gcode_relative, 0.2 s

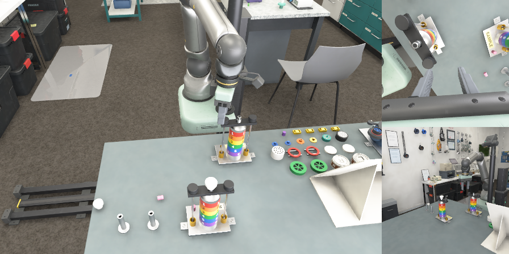R 24 481 249, 3 -1 -100, 35 94 0, 47. Camera 188 1133 789, -7 -74 -66, -100 10 0

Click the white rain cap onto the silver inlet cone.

G91 G1 X41.4 Y13.5 Z-15.5 A-0.2 B-0.6 C7.9 S47.5
